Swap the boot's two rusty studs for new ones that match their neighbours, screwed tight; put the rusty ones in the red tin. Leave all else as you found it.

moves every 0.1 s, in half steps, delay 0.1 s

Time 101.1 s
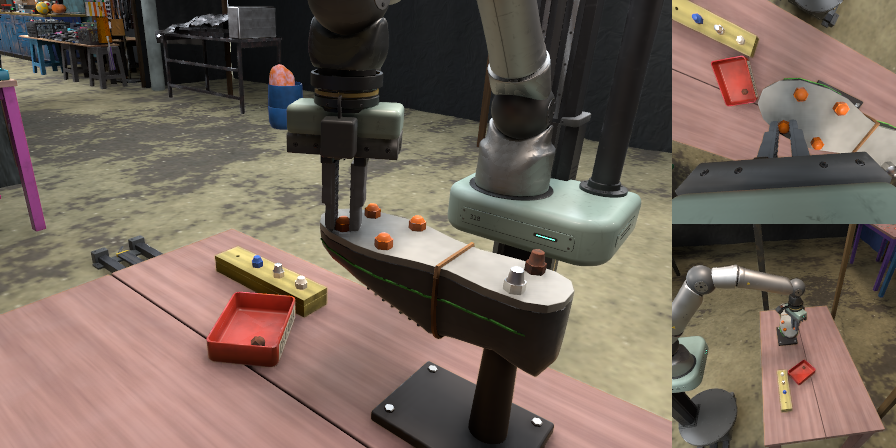C524 R503561383500600500587500452015e555481454

R500500500499606498500
R500500500499604498500
R500500500499606498500
R500500500499606498500
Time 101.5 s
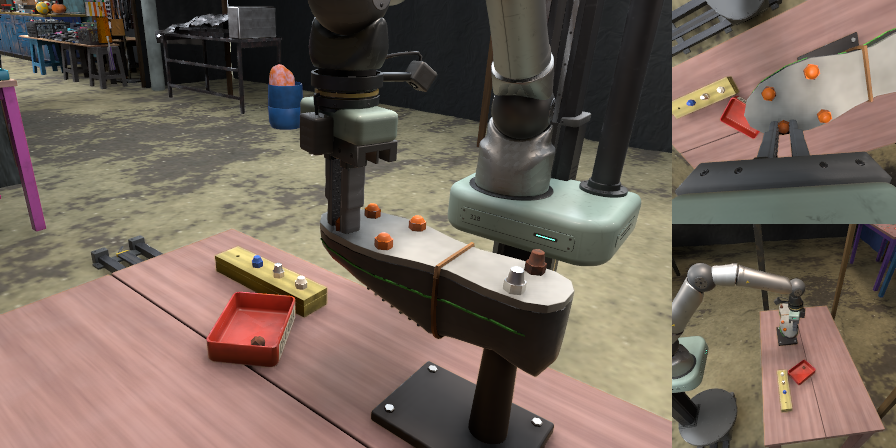C524 R503562383500600500535500406015e559481451

R500500500500604500500
R500500500500604500500
R500500500499606498500e523508482
R500500500499606498500
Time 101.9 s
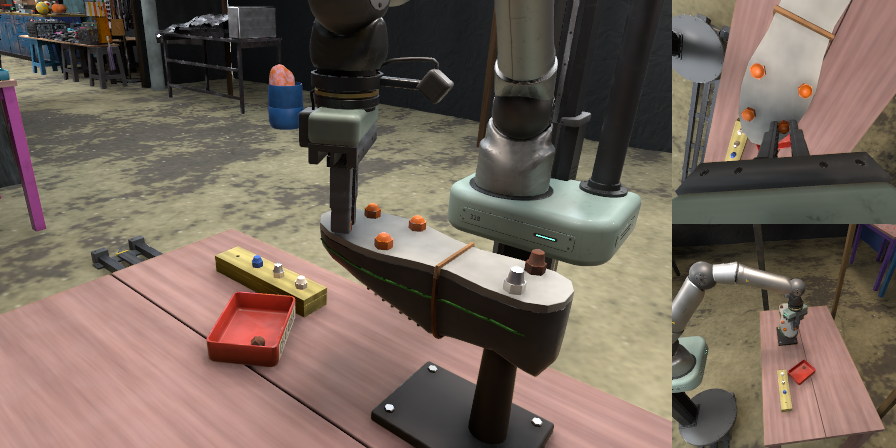C524 R503562383500600500448500415015e563483447

R500500500500606500500
R500500500500606500500
R500500500500598500500
R500500500500566500500
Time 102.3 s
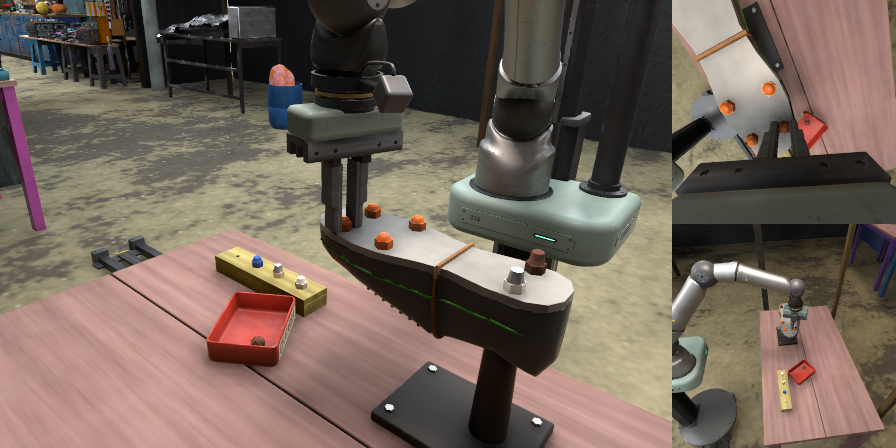C524 R503562383500600500406500466016e567484444

hold
hold
hold
R500500500500504500510
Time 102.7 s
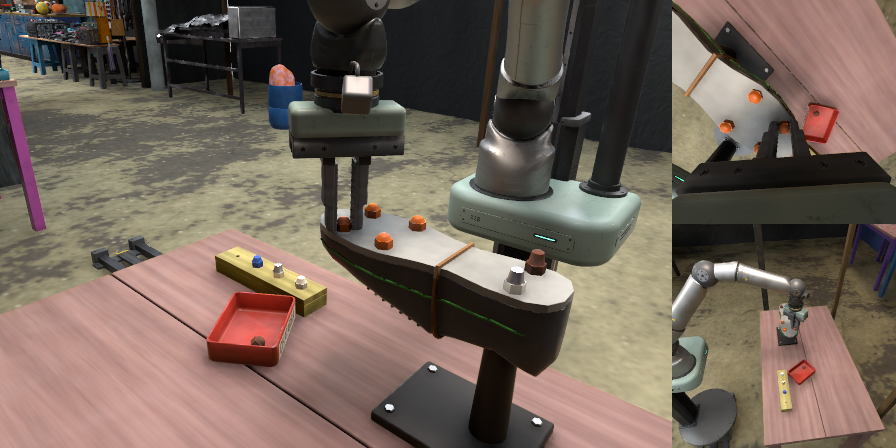C524 R503562383500600500401500484017e568485444

hold
hold
hold
R500490500
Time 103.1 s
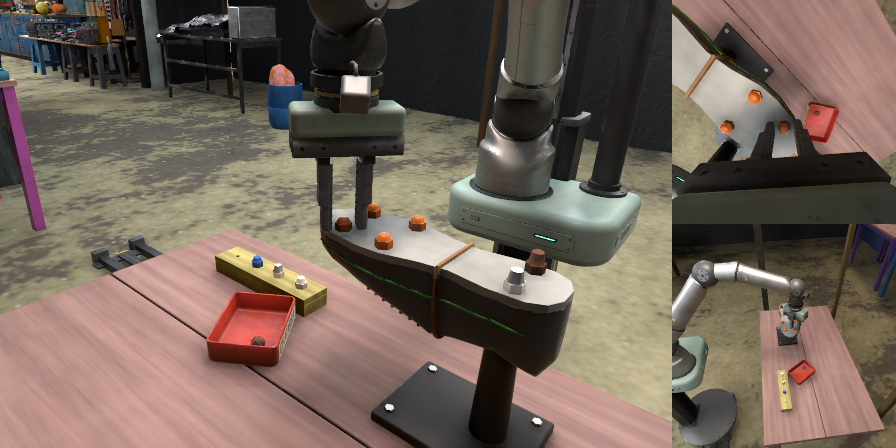C524 R503562383500600500401500485027e568485444

R502472499
R517460493494498502500
R542460480485496511500
R561470470475494517500
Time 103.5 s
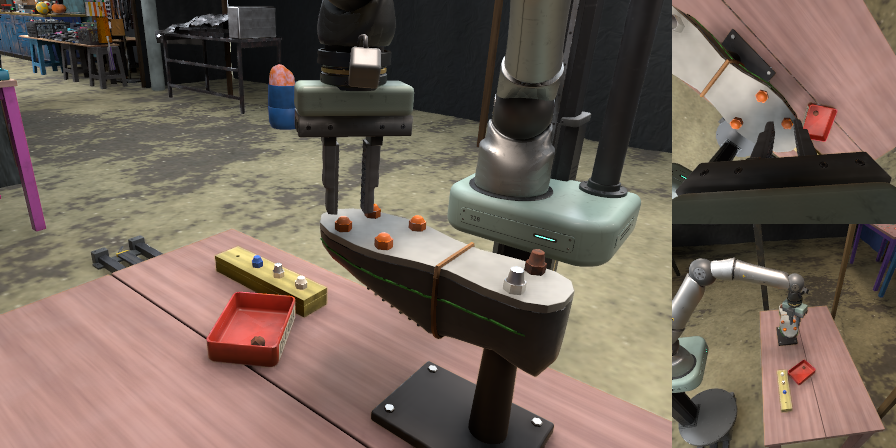C524 R508554380497600494401496484027e572480447

R571484463465492519500
R577492461468490516500
R584494458482490508500
R585496455504488498500
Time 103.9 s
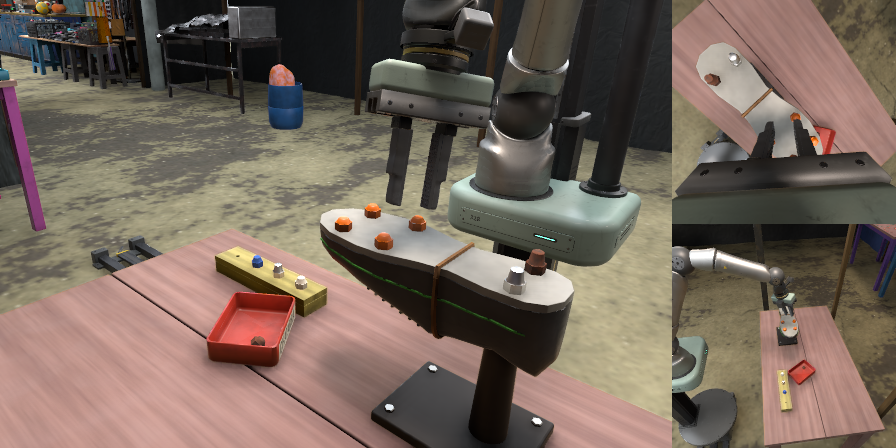C524 R527552371488596474404482479027e584471457

R581496457523488488500
R575496462532492484500
R562498467533494486500
R552502474526494489500
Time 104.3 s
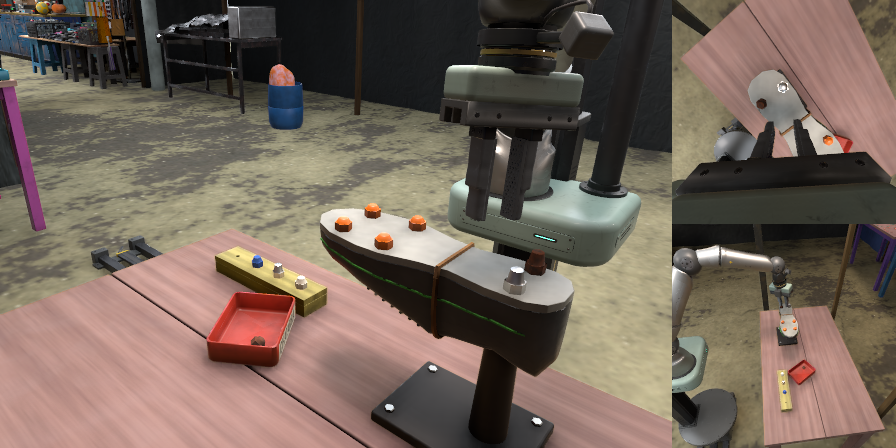C524 R542551363498600495405497470027e586479446

R539512479515496494500
R527514486506498498500
R515514494
R506512498
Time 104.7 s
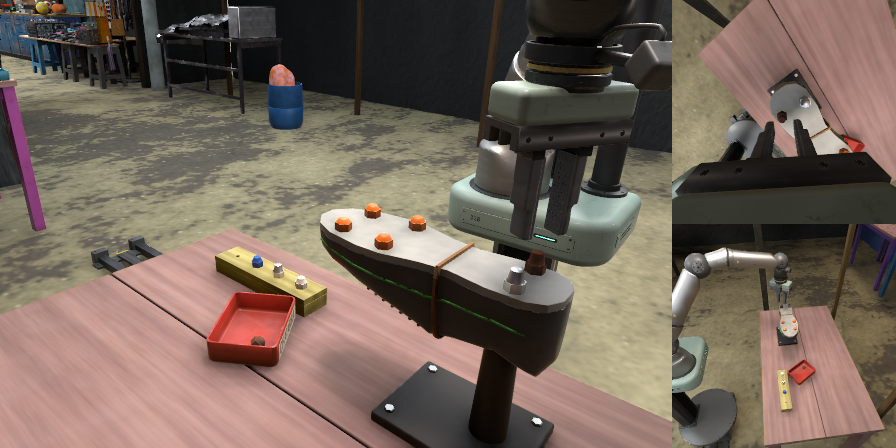C524 R547553360500600500405500469027e587483441

hold
R500502500
hold
hold
R500512500
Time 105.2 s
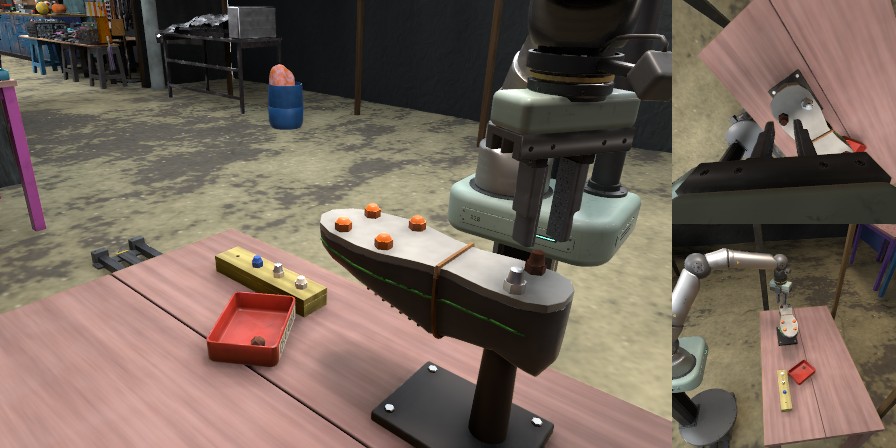C524 R547554360500600500405500469027e587483441

R500524500
R500528500
R500526500
R500520500
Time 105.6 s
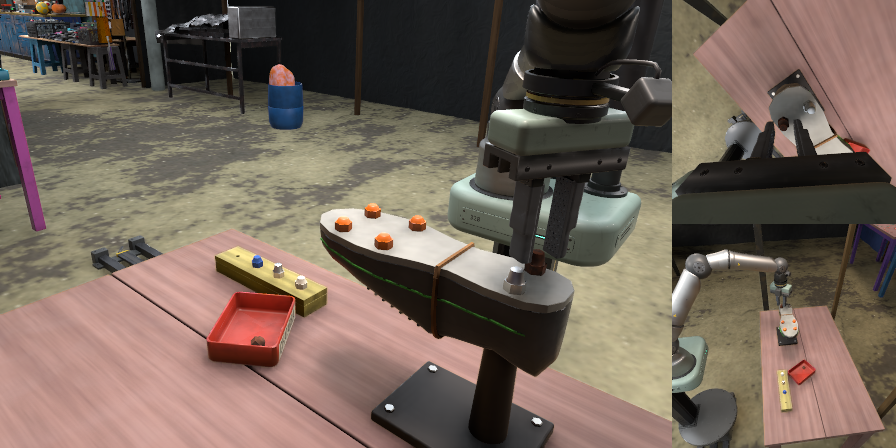C524 R547560360500600500405500469027e587484440

R500514500
hold
hold
hold
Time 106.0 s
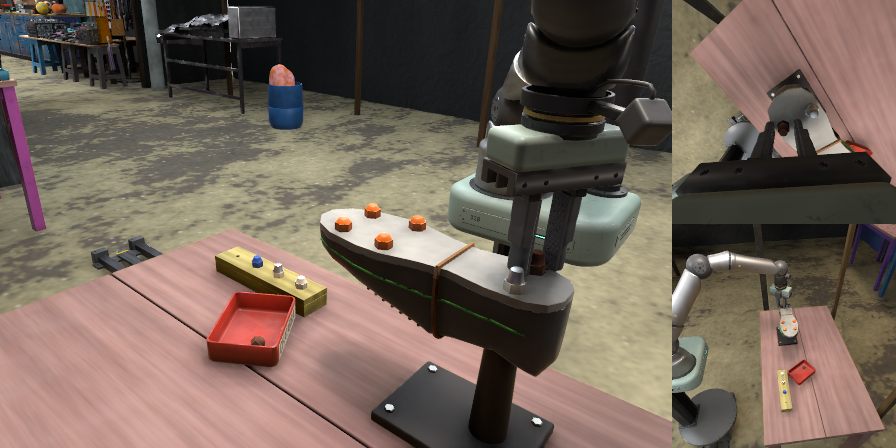C524 R547562360500600500405500469027e587484439

R500500500500500500473
hold
hold
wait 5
R499500498500476500500
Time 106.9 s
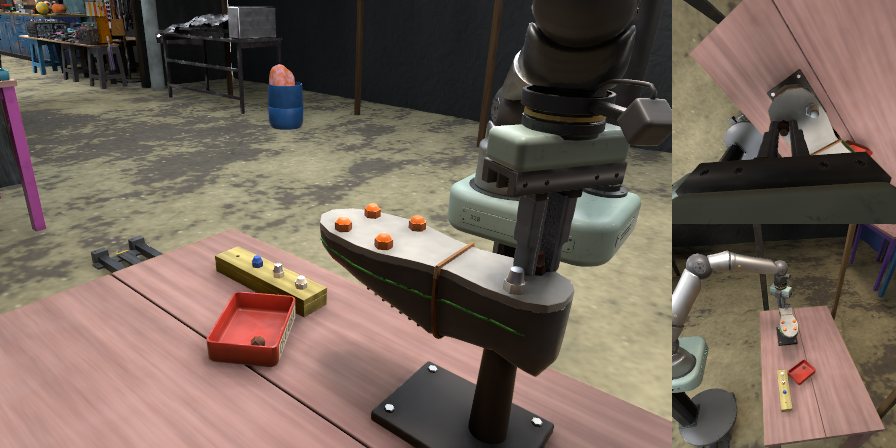C524 R548562360500600500405500469015e587484440

R499498498500432500500
R499498498500402500500
R499498498498392501500
R499498498498392501500
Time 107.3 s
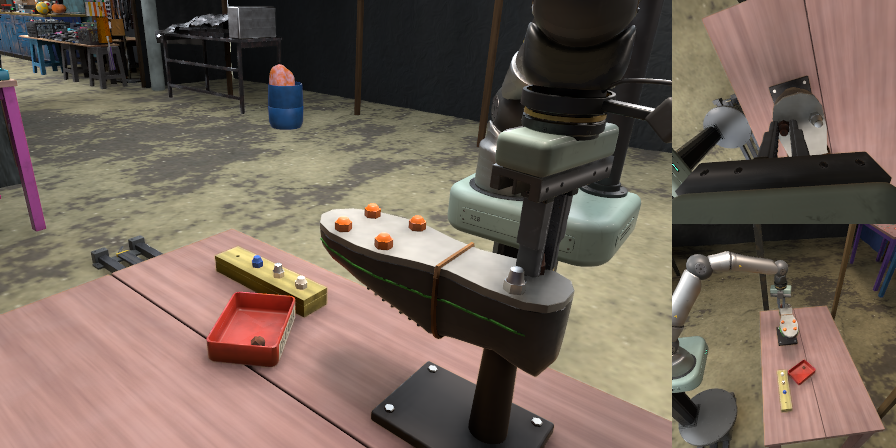C524 R548562360500600500442500418015e583483441

R499498498500392500500
R499498498500392500500
R499498498498392501500
R499498498498392501500
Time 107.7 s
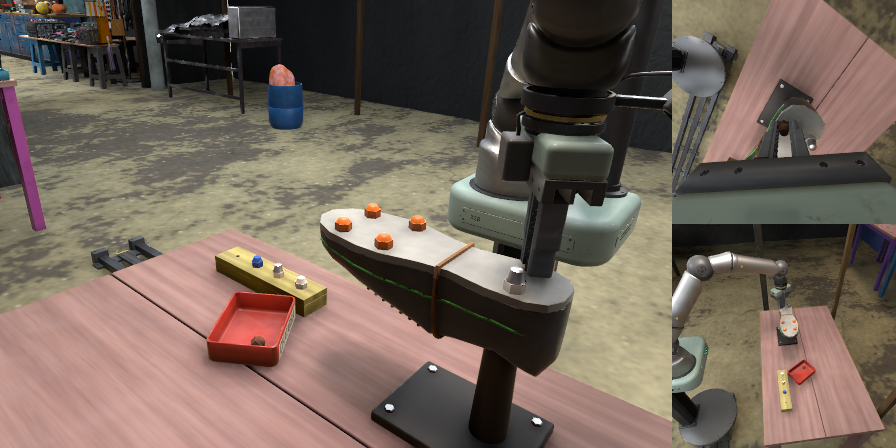C524 R548562360500600500520500402015e578482443

R499498498498392501500
R499498498498394501500
R499498498498394501500
R499498498500394500500
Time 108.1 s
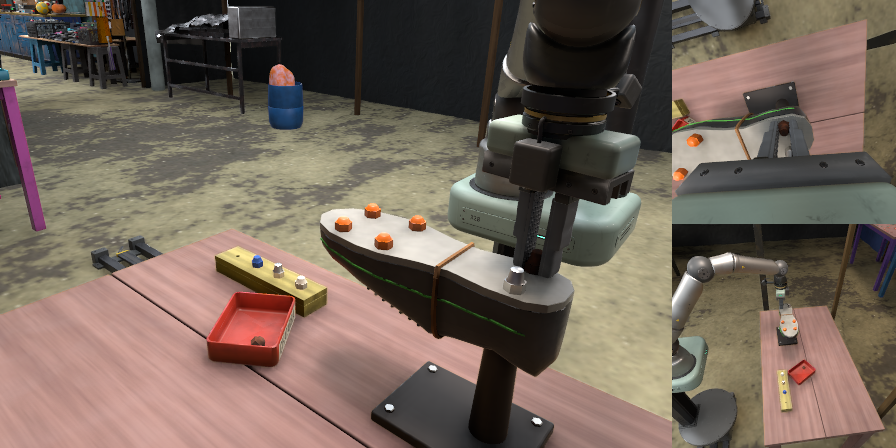C524 R548562360500600500579500439015e573482444

R499498498500394500500
R499498498498392501500
R499498498498392501500
R499498498498394501500
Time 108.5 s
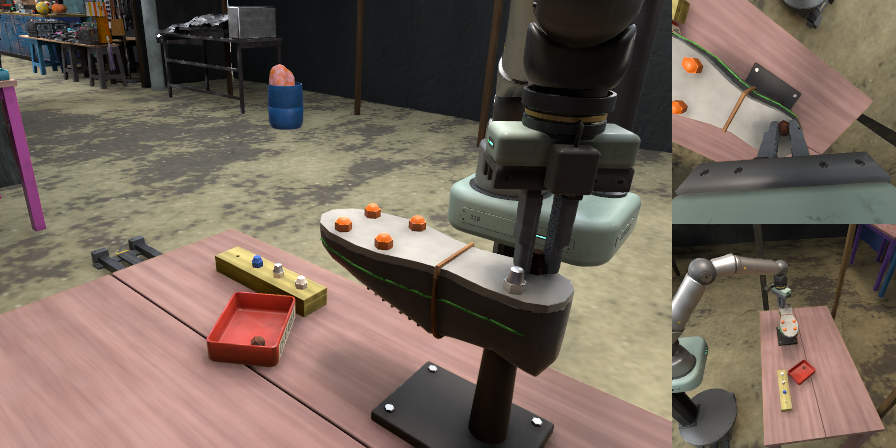C524 R548561360500600500596500526015e568482446

R499498498500394500500
R499498498500394500500
R499498498497394499500
R499498498497392499500
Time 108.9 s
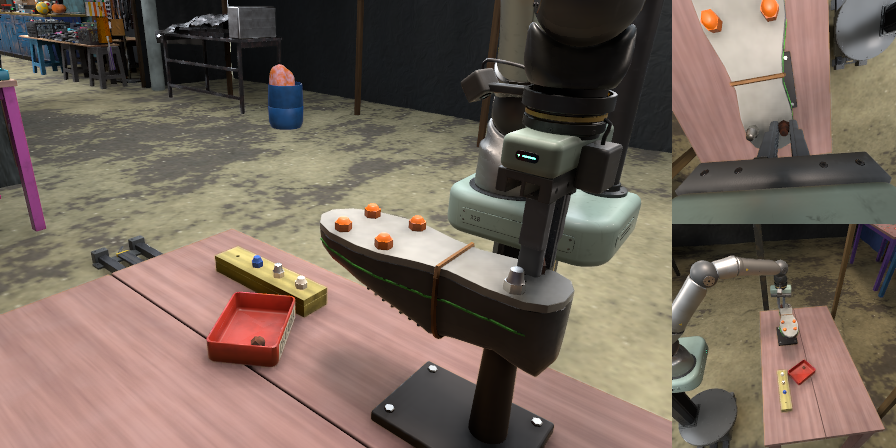C524 R548561360500600500548500588015e563483447

R499498498500392500500
R499498498500394500500
R499498498498394501500
R499498498498394501500
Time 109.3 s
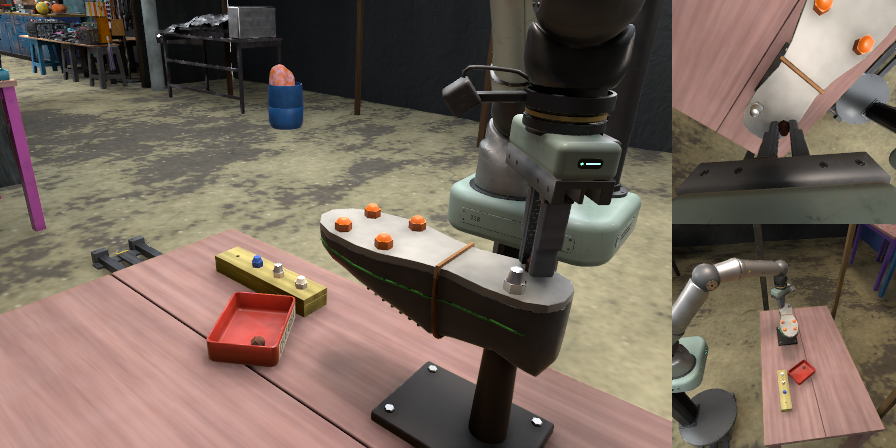C524 R548561360500600500468500595015e558484448

R499498498500394500500
R499498498500394500500
R499498498500394500500
R499498498500418500500
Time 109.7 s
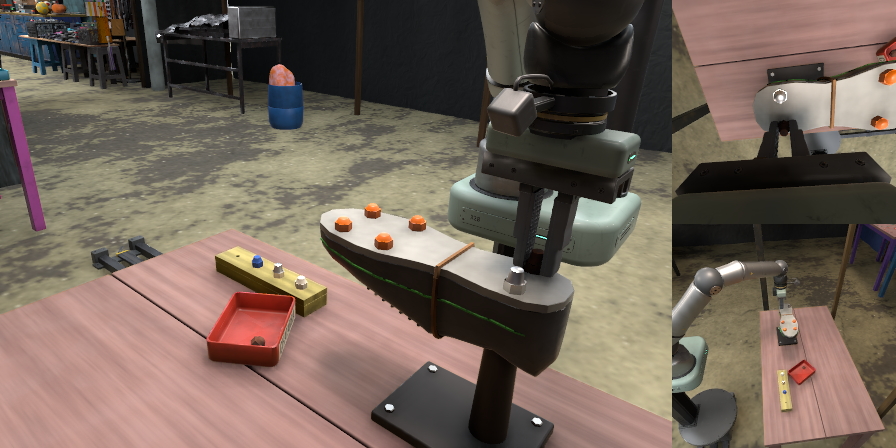C524 R548561360500600500410500543015e553487449

R499498498500460500500
hold
hold
R499498498500500500512
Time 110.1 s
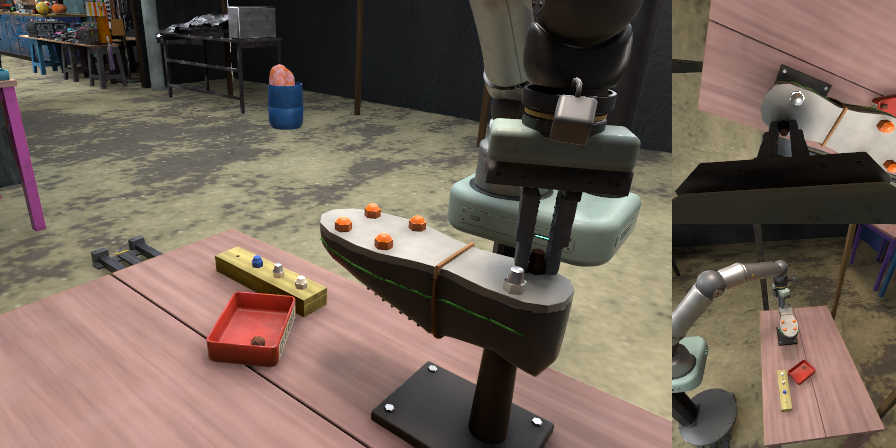C524 R548561360500600500403500526015e552487449

hold
R500500500500502500500
hold
R501500502500508500500
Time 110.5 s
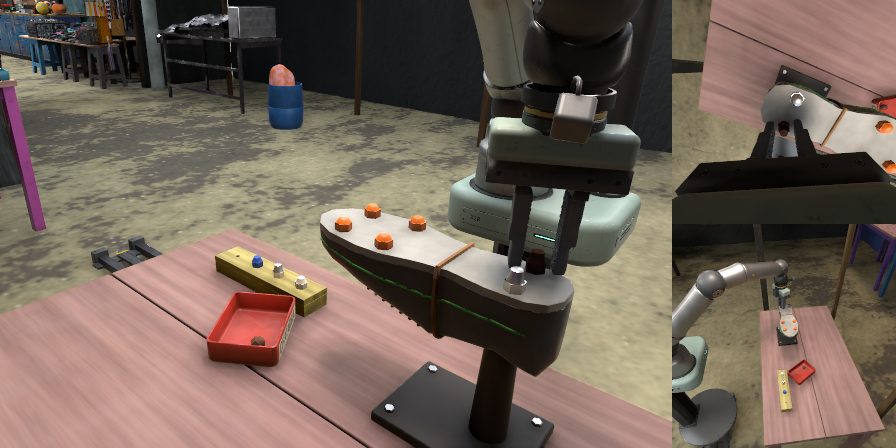C524 R548561360500600500403500526027e552487449

R500502500500546500500
R500502500500588500500
R500500500500606500500
R500500500500610500500
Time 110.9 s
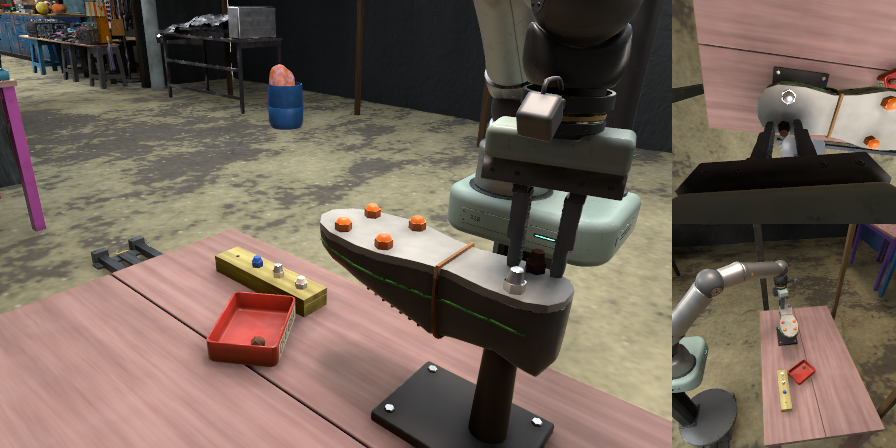C524 R547561360500600500424500565027e555486449

R500500500500610500500
R500500500500610500500
R500500500500610500500
R502500499500610500500
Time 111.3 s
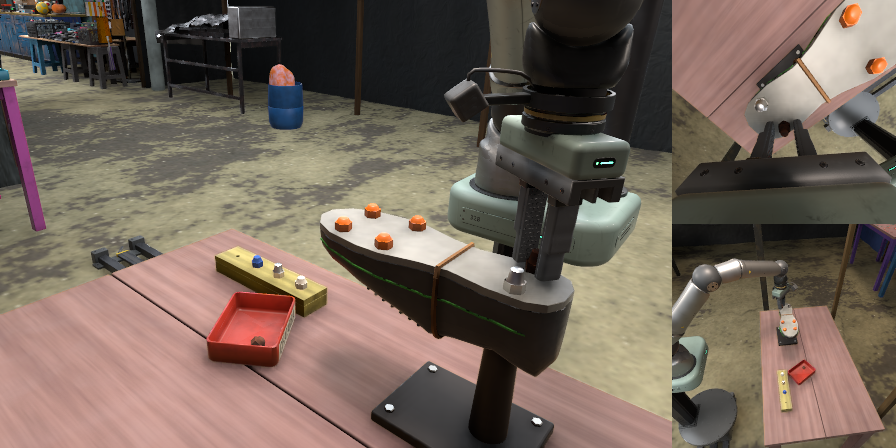C524 R547561360500600500509500600027e561484448

R500500500500610500500
R500500500500608500500
R500500500499608498500
R500500500499610498500
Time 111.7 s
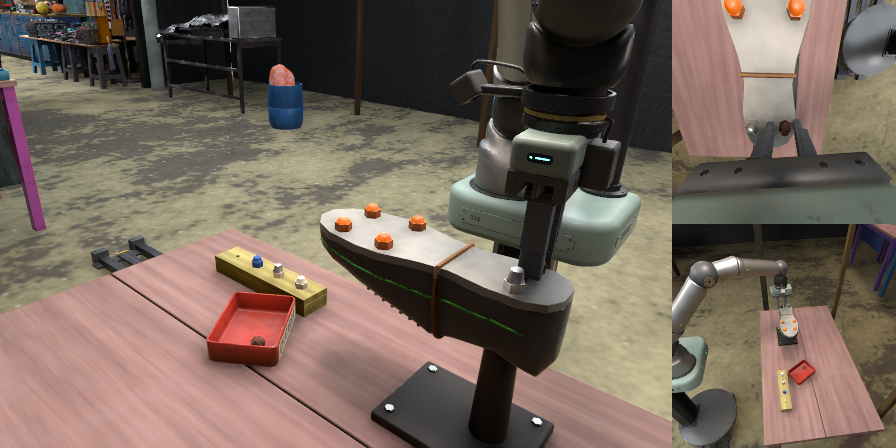C524 R548561360500600499580500560027e566483447

R500500500502610499500
R500500500502610499500
R500500500500610500500
R500498500500610500500
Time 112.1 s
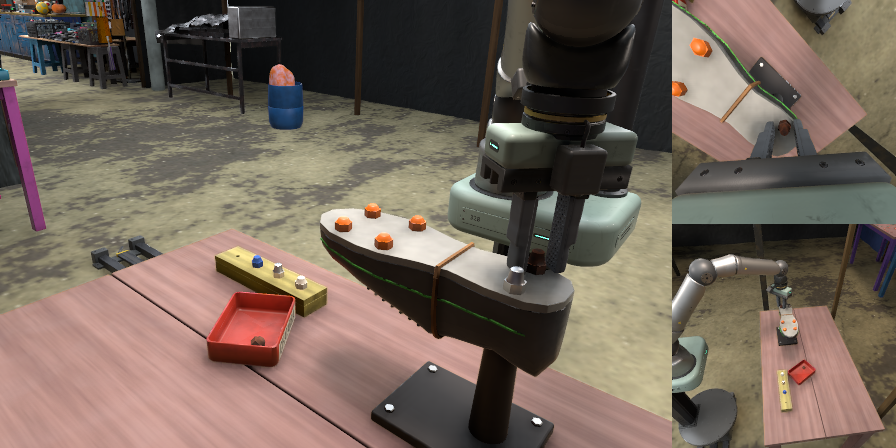C524 R547561360500600500598500480027e571482445

R500500500500608500500
R500502500500608500500
R500500500500610500500
R500500500500610500500
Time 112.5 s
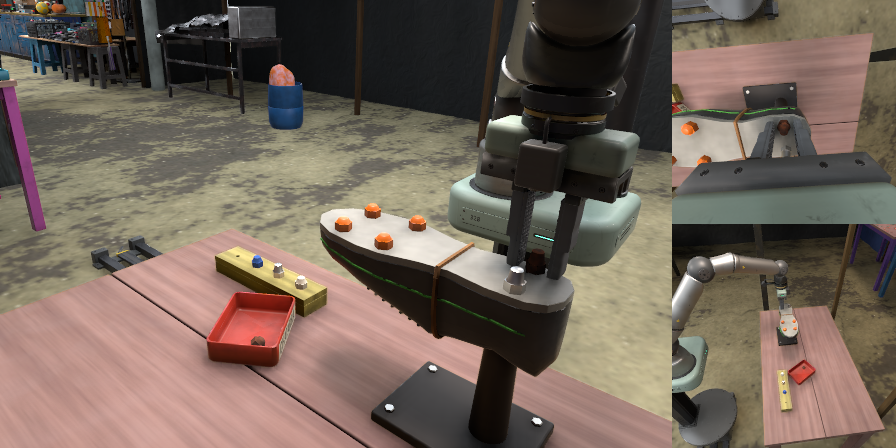C524 R547561360500600500560500420027e576482444

R500500500500610500500
R501500502500608500500e528502490
R500500500499608498500
R500500500499610498500
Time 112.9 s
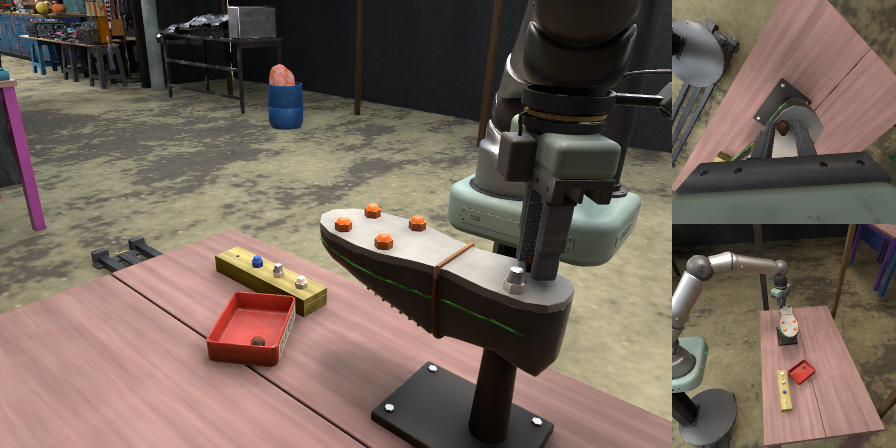C524 R548561360500600499471500404027e582483442

R498500501500610500500
R502500499500610500500
R502500499500610500500
R500502500502610499500
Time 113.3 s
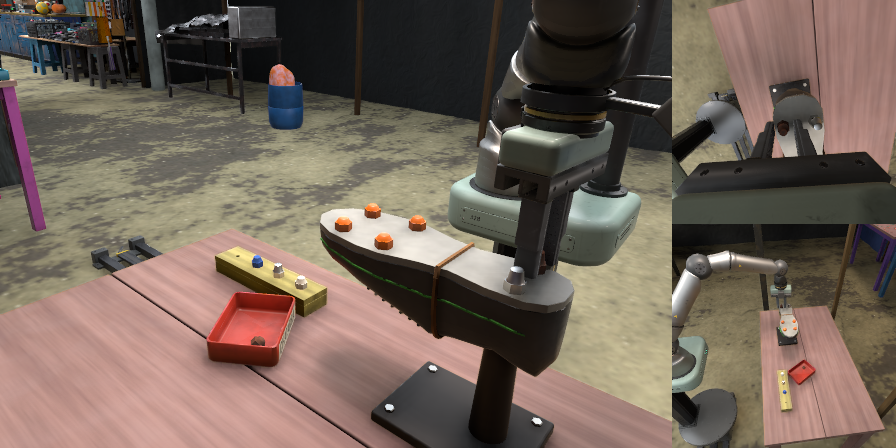C524 R548561360500600499409500458027e586484440

R500500500500608500500
R500500500500602500500
R500500500500564500500
hold
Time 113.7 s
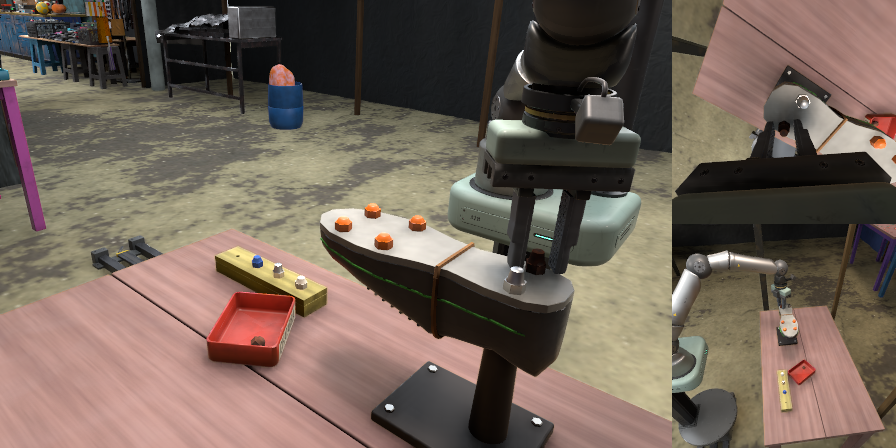C524 R548561360500600500403500523027e590486438

R500498500500502500500
hold
R500500500
hold
R501500502500498500500
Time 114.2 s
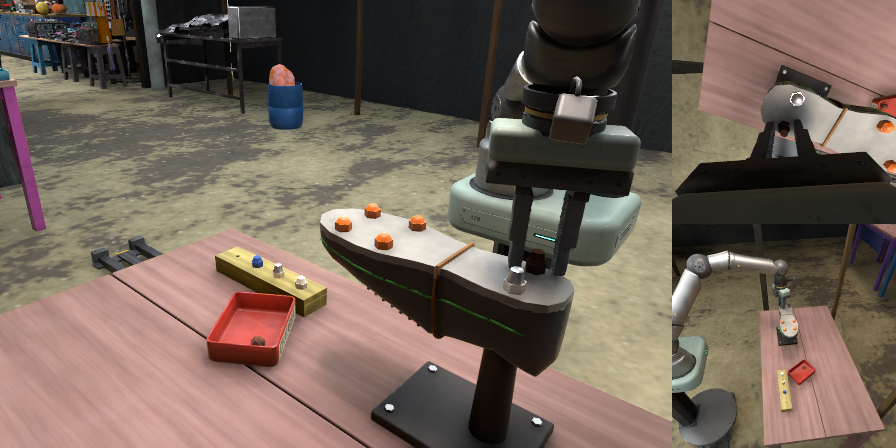C524 R548561360500600500403500526027e590486438

hold
hold
hold
R500500500500500500473
hold
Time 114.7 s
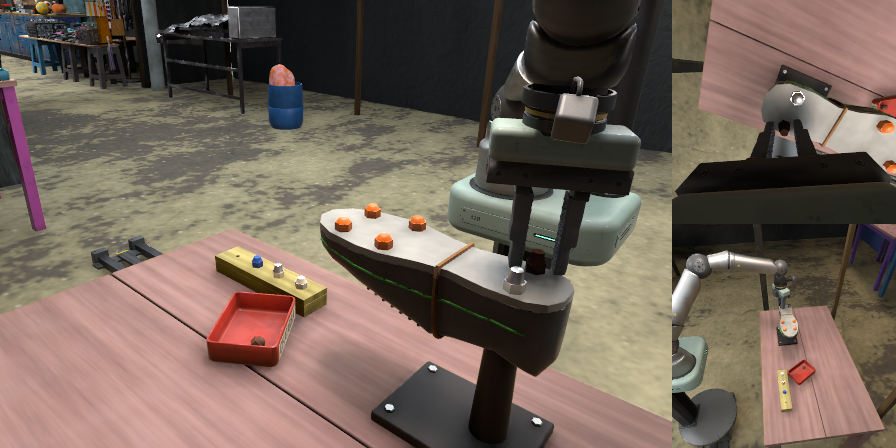C524 R548561360500600500403500525021e590485438

hold
hold
R500500500500476500500
R500500500500430500500
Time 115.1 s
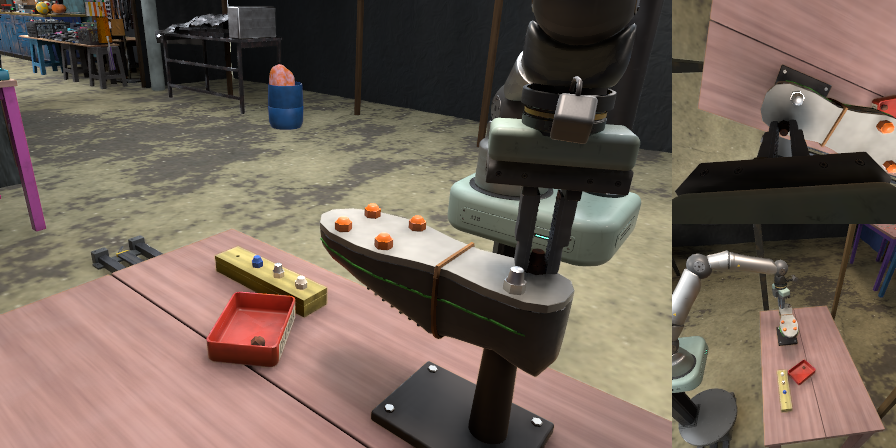C524 R548561360500600500401500511015e590485438

R500500500500400500500
R500498500500392500500
R500498500500392500500
R500498500498390501500
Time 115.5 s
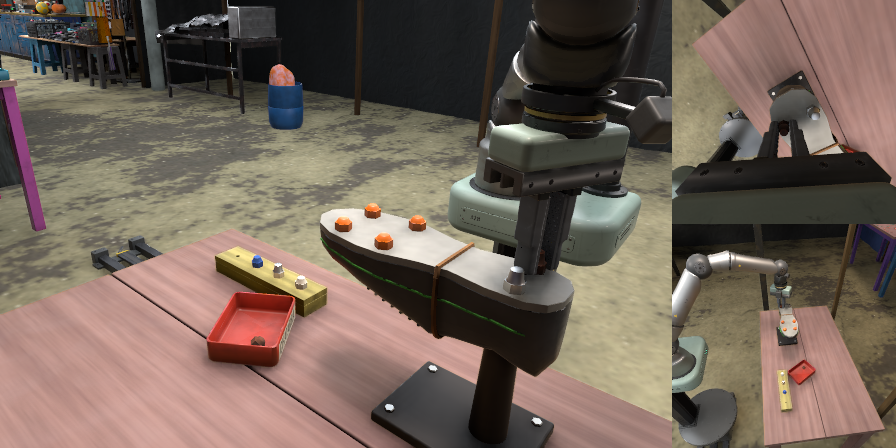C524 R548561360500600500425500434015e585484440

R500498500498390501500
R500498500500392500500
R499498498500392500500
R499498498498390501500
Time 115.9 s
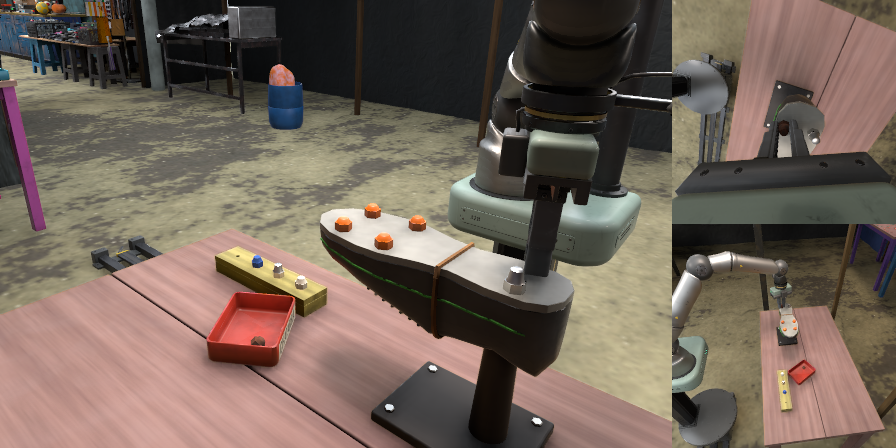C524 R548561360500600500488500401015e580483442

R499498498498390501500
R499498498498390501500
R499498498498390501500
R499498498498390501500
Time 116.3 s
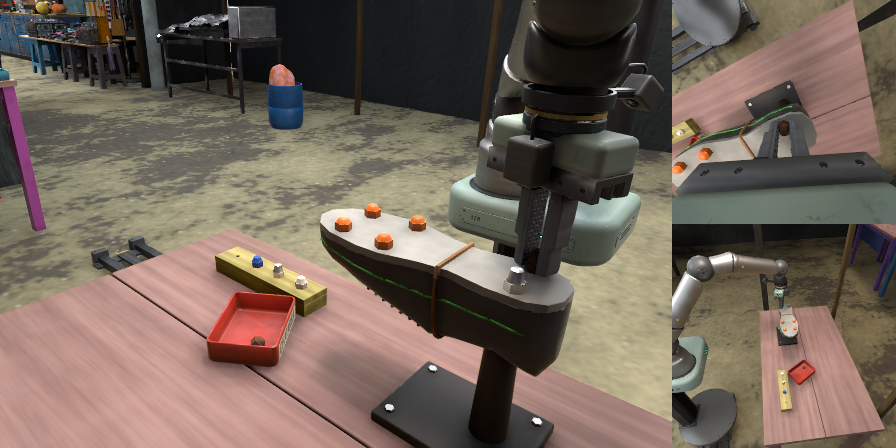C524 R548561360500600500566500425015e575482444

R499498498500390500500
R499498498500392500500
R499498498497392499500
R499498498497390499500
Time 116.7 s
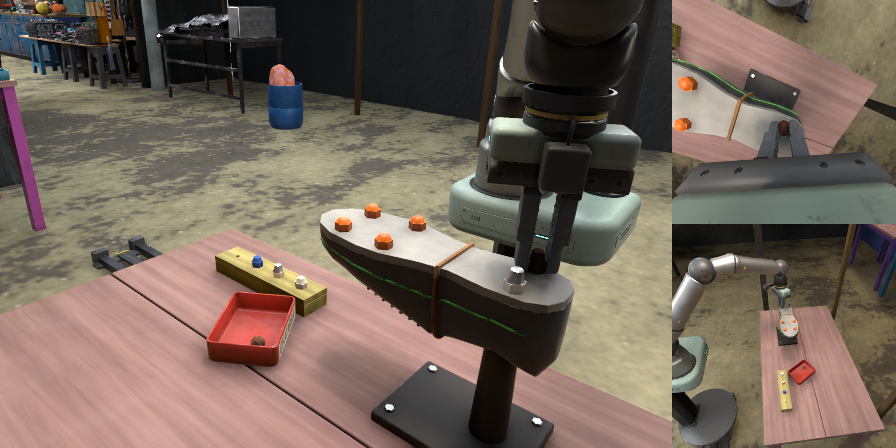C524 R548561360500600500600500508015e570482445

R499498498498390501500
R499498498500390500500
R499498498500390500500
R499498498497390499500
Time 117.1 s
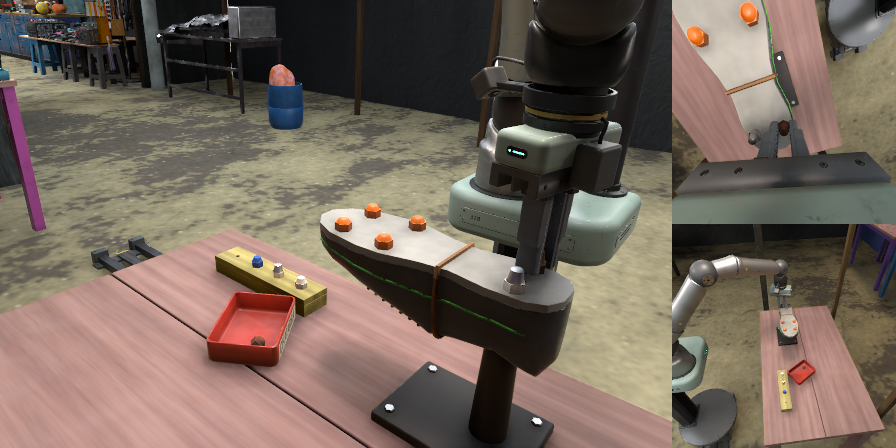C524 R548561360500600500568500573015e565483447

R499498498499392498500
R500498500500392500500
R500498500498390501500e484502504
R500498500500390500500
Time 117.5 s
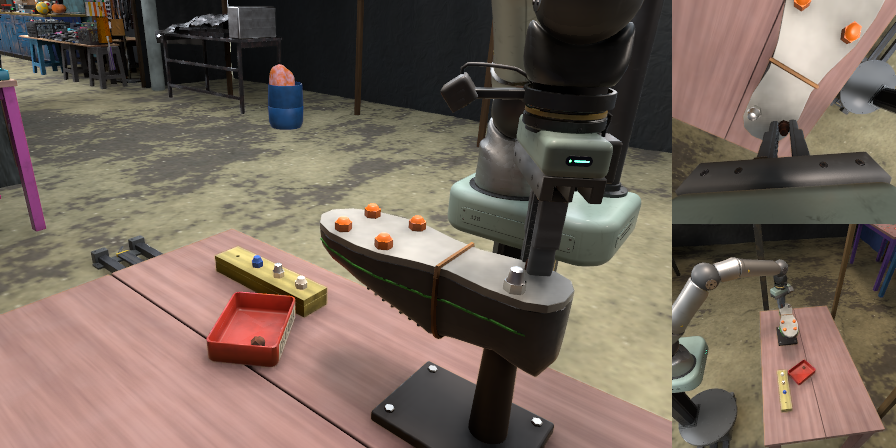C524 R548561360500600500492500600015e560484448

R500498500500390500500
R500498500500390500500
R500498500500390500500
R500498500500390500500
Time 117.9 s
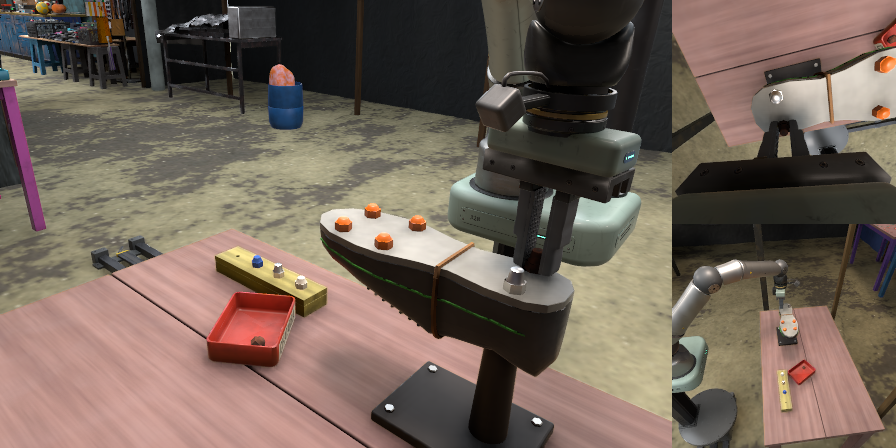C524 R548561360500600500420500560015e555486449

R500498500500416500500
R500498500500460500500
hold
hold
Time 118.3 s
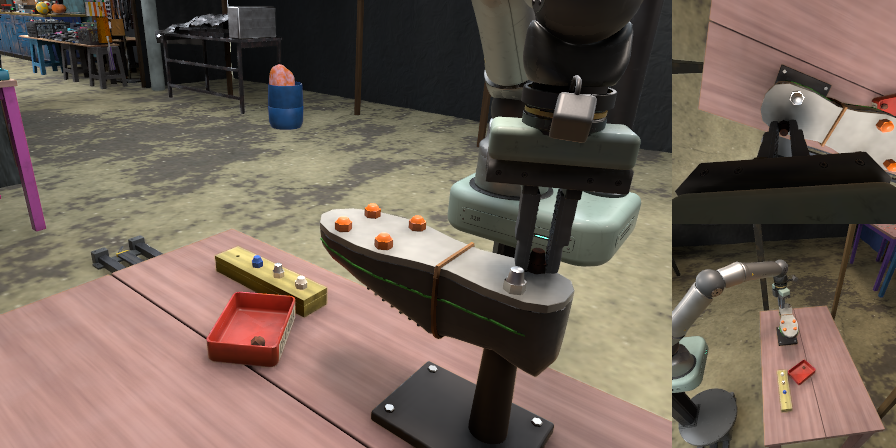C524 R548561360500600500403500526015e553487449

R500498500500500500512
hold
R500500500
hold
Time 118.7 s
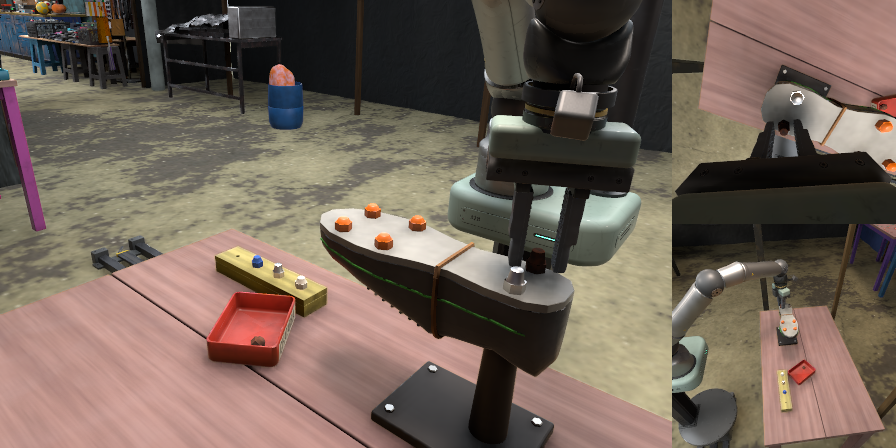C524 R548561360500600500403500526027e553487449

R500502500500508500500
R500502500500548500500
R500502500500588500500
R502500499500606500500
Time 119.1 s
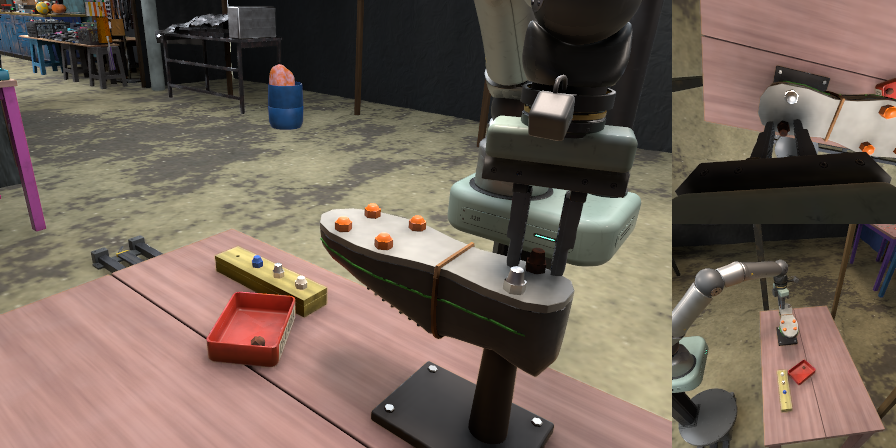C524 R548561360500600500418500557027e555486449

R500500500500608500500
R500500500500610500500
R500500500500610500500
R500498500500610500500
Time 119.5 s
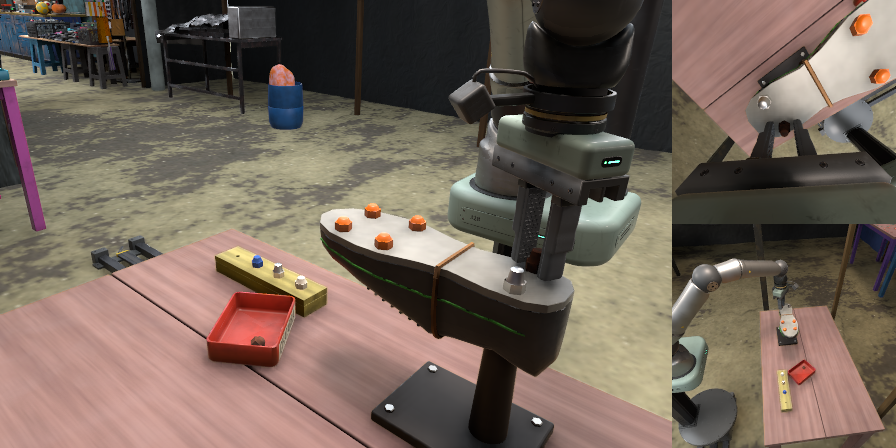C524 R548561360500600500498500600027e560484448

R500500500500610500500
R500500500500608500500
R500500500500608500500
R500500500499610498500
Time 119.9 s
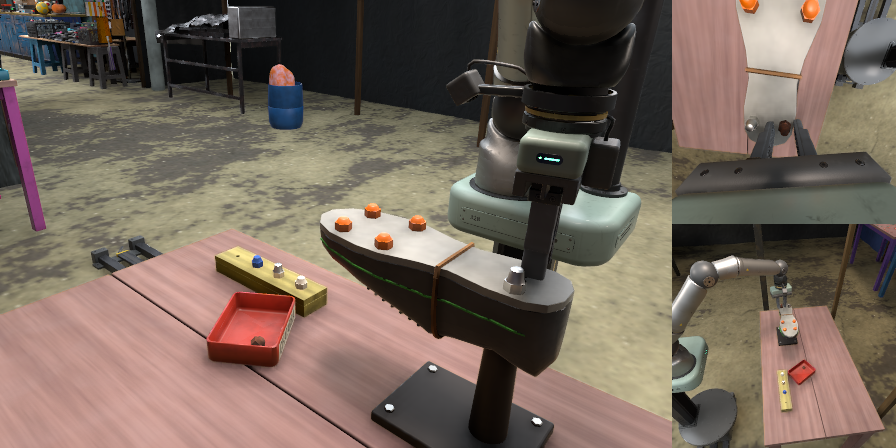C524 R548561360500600500573500569027e566483447

R500500500499610498500
R500500500502610499500
R500500500502610499500
R500500500500608500500
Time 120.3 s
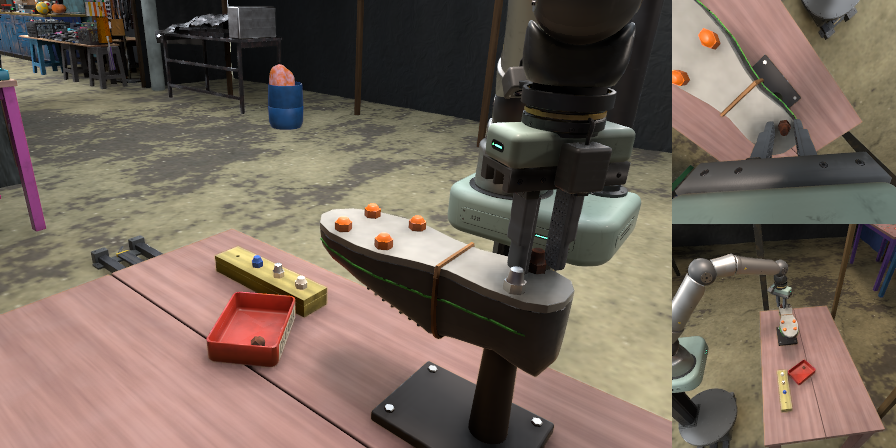C524 R547561360500600500600500491027e570482445

R501500502500608500500
R500500500500610500500
R500500500500610500500
R500500500500610500500
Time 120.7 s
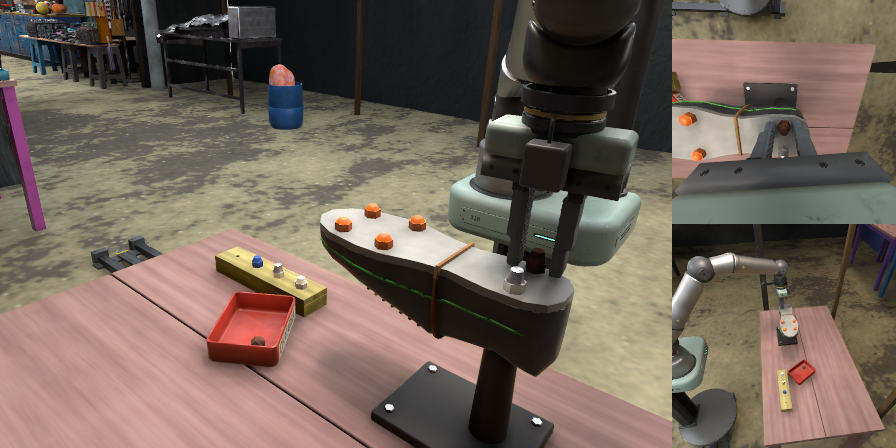C524 R548561360500600500568500427027e575482444

R500500500500610500500
R500500500500608500500
R500500500500608500500
R500500500499610498500
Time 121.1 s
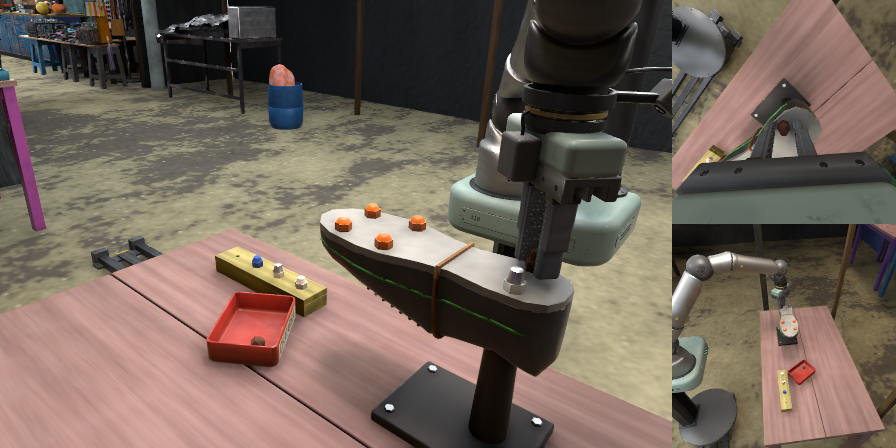C524 R548561360500600500492500400027e580482442

R500500500499610498500
R500500500500610500500
R500500500500610500500
R500500500500610500500
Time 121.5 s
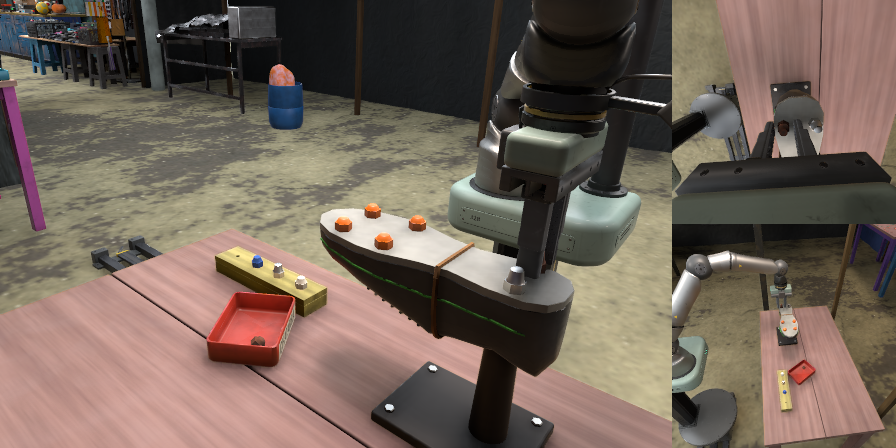C524 R547561360500600499414500448027e585483441

R500502500502610499500
R500502500500608500500
R500500500500602500500
R500498500500564500500
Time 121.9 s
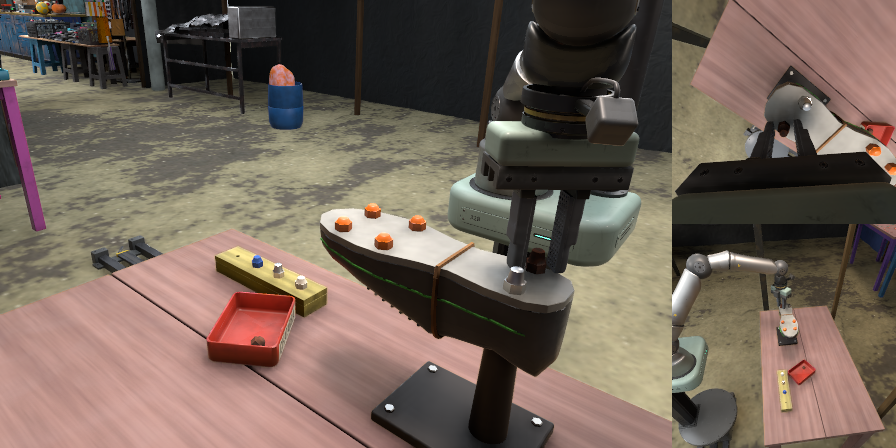C524 R548561360500600500403500523027e590485438

hold
hold
hold
R500500500500500500473
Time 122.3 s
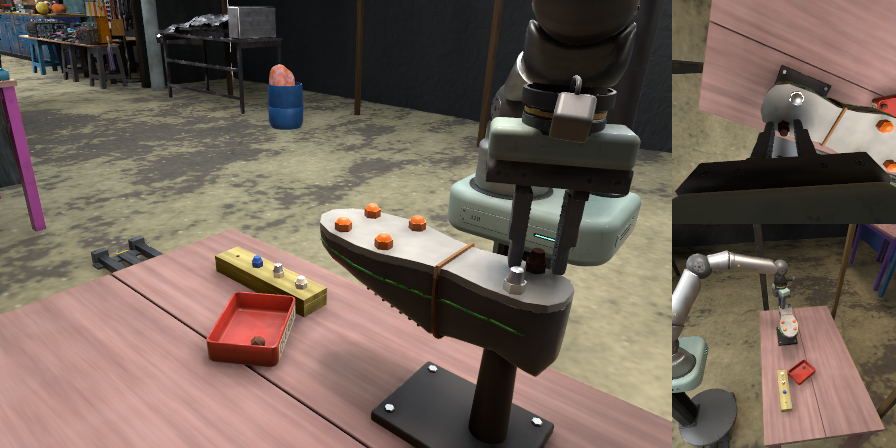C524 R548561360500600500403500526027e590485438

hold
hold
hold
R500500500500492500500
